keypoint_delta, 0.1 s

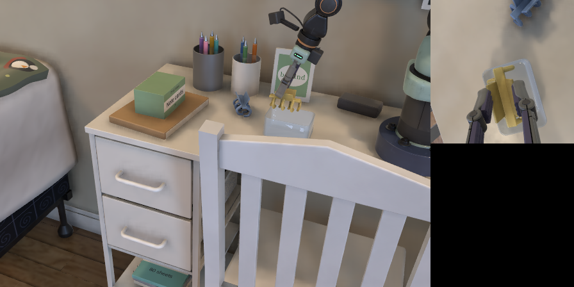R 158 431 917, -29 95 13, 42 0 91, 21. Camera 546, 2 53 85, 100 -3 0

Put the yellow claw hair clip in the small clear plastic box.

R510503502507499517489499480
